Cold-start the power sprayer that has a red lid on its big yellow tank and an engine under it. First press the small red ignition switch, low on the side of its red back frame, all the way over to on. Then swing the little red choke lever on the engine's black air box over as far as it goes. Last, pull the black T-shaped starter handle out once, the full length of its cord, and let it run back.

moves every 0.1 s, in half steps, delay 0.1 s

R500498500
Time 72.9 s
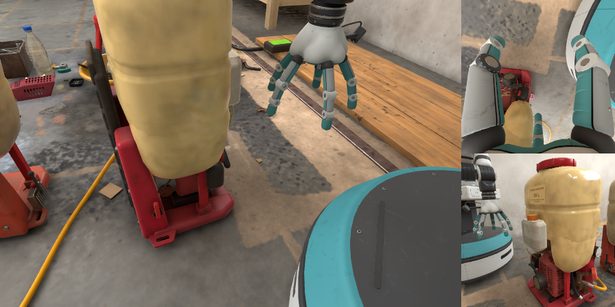C539 R543570383500600500458500409158t500410647i585472647m553573647r447573647l415472647e565415347

R499504492t500504500i496501500m498497500r502497500l504501500
R495514481t500505500i495502500m497496500r503496500l505502500
R488530462503502501500
R480544439503504503500t500503500i496501500m498497500r502497500l504501500
R470554424503502503500t500503500i497501500m498497500r502497500l503501500
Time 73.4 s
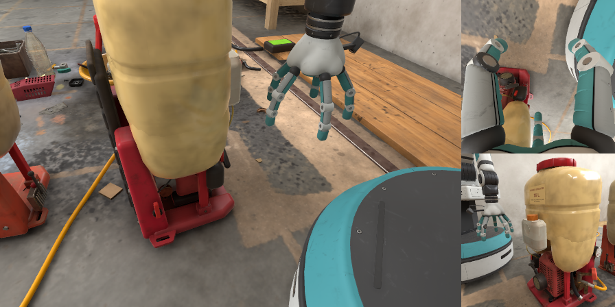C539 R541575377500600501457501410154t500415647i580474647m550569647r450569647l420474647e563416347

R462556420504498505500t500501501i496501501m497496501r503496501l504501501
R455556418505496507500t500511502i482506503m489485503r511485503l518506503
R450554421505496509500t500501500i500500499m500500499r500500499l500500499
R444550423506494511500t500506501i491503501m494492501r506492501l509503501
R436548425507494512500t500495498i509497498m505507498r495507498l491497498
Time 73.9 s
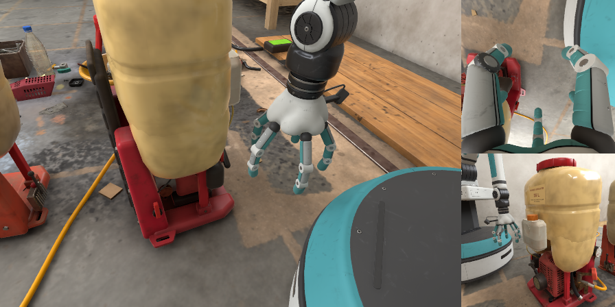C539 R531589358495600504458502409132t500423648i569478649m543559649r457559649l431478649e545426345

R430548430506494515500
R425550436504494518500
R421550442505496519500
R418550449504498522500
R414550457503502525500
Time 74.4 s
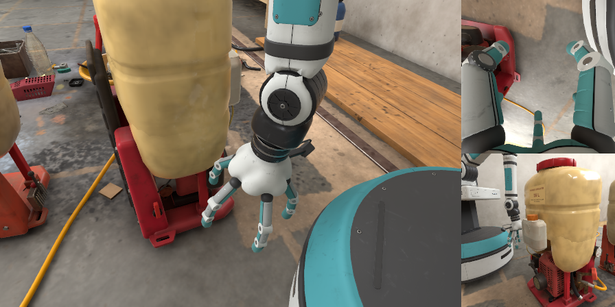C539 R509604338480598510462502407146t500418646i577475647m547565647r453565647l423475647e525440333

R413552466501506527500
R410552475500508528500
R408554487500510528500
R409554497497514527500
R417552505497516527500
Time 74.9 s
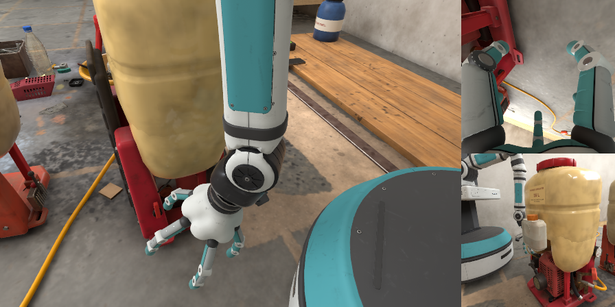C539 R487617331461591513458494410147t500418646i578475647m548566647r452566647l423475647e513459323

R431544510497514522500
R451532512497512516500
R468520512498508511500
R479512508498506507500
R489504504
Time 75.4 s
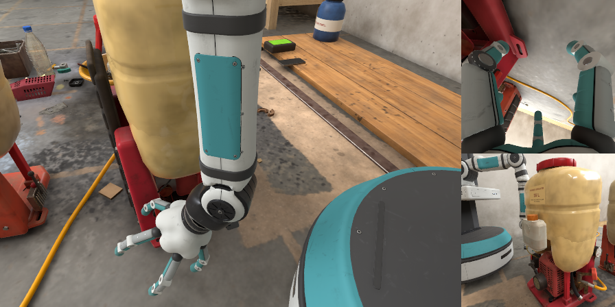C539 R470629333447584516449484416147t500418646i578475647m548566647r452566647l423475647e509474322

R496500501
hold
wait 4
R501496502
hold
hold
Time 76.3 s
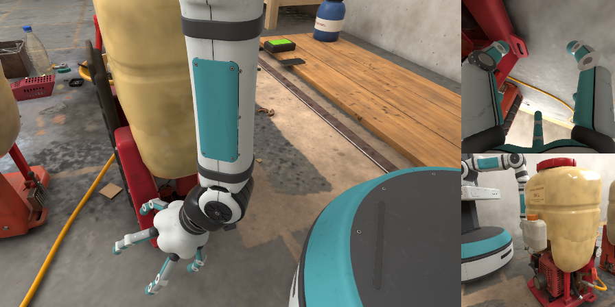C539 R469629334447583516448483416147t500418646i578475647m548566647r452566647l423475647e509475322

R503498501
R511502507499500503500
R523506515
R535508519
R541506519
R538506516
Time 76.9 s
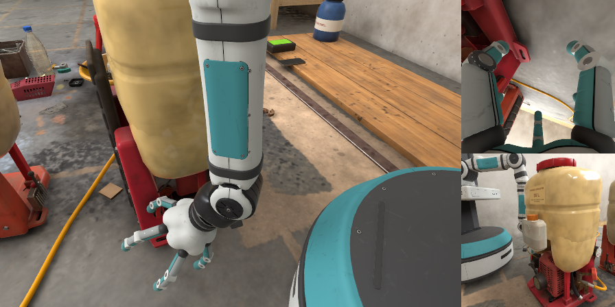C539 R473630336446583516448482416147t500418646i578475647m548566647r452566647l422476647e510477326

R528506513
R517504506
hold
Rl501498500
Rl502498500
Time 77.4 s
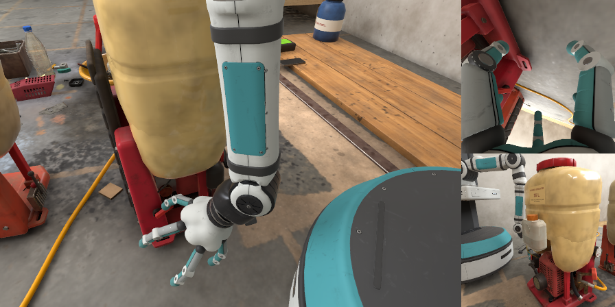C539 R479632339446583516448482416147t500418646i578475647m548566647r452566647l421476647e511478330

R502498499l502497500
R509488490l503497500
R521478482t500503500i499500500m500499500r500499500l503499500
R538474486499500503500t500506501i496501500m497496500r503496500l506502501
R555474499t500509501i493502500m495494500r505494500l507504501
R576474517496498506500t500511500i490503500m494492500r506492500l509504500
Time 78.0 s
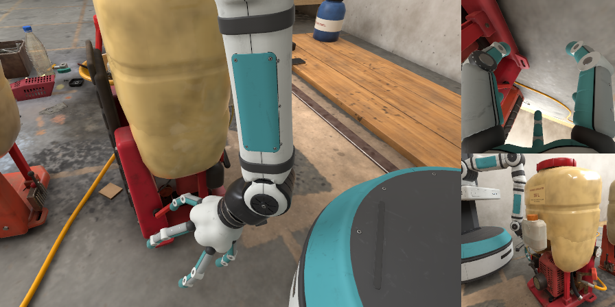C539 R486628336446582516448482416140t500422647i575475647m546563647r454563647l425475647e511475329

R588474532495496508500i490504500m494491500r506491500l510504500
R593476545493496509500t500506500i490504500m494491500r506491500l510503500
R590474554493496509500t500504500i496501500m498497500r502497500l504501500
R578476563493496509500t500505500i496501500m497497500r503497500l504501500
R567478571493496509500t500498500i496501500m497497500r503497500l504501500
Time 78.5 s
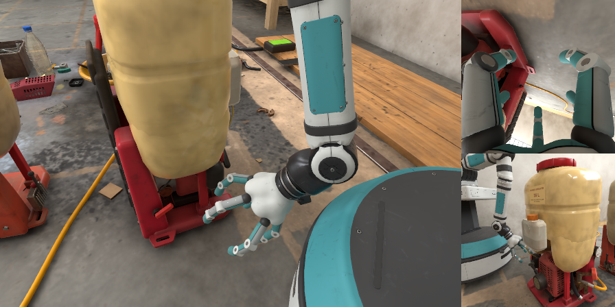C539 R507621345440579510452475416116t500432647i563480647m539553647r461553647l437479647e525473354

R552478583493496509500t500496500i500500499m500500499r500500499l500500499
R540480596493494509500t500499500i498501500m499499500r501499500l502501500
R525484604492494507500t500505500
R511486607492496507500t500510500i488504500m492489500r508489500l512504500
R499488607494496507500t500502500i499500500m500499500r500499500l501500500
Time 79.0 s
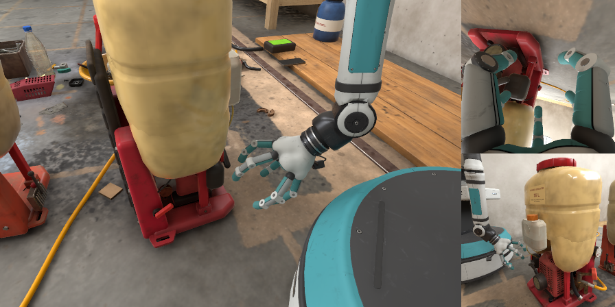C539 R520616372433574501459464416112t500435647i560481647m537551647r463551647l440480647e556468378

R489492604494496507500t500501500m501501500
R480496586496498506500
R474500563497498503500
R467504531
R464506507501500502500
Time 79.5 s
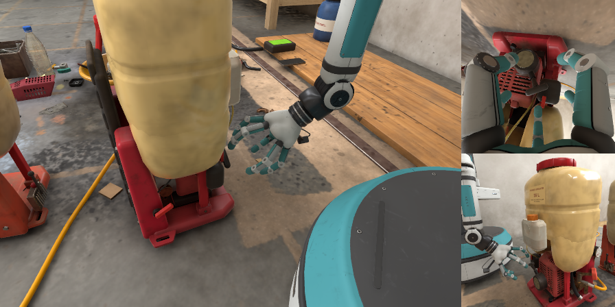C539 R515615394430571496463458417109t500437647i559481647m537550647r463550647l441480647e565470382

R470506494
R480502492
R490500495
hold
hold
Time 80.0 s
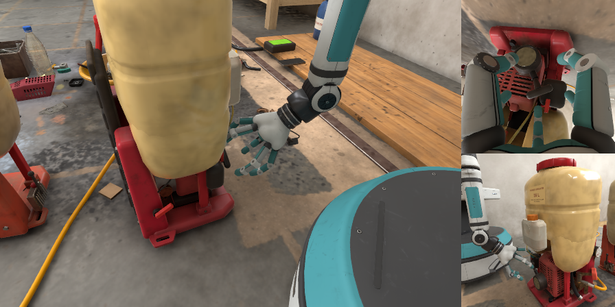C539 R509616393429570496463458417109t500437647i559481647m537551647r463550647l441480647e560472381

R501496491
R504496482
R508498476
R509500473
R510502475r501501500
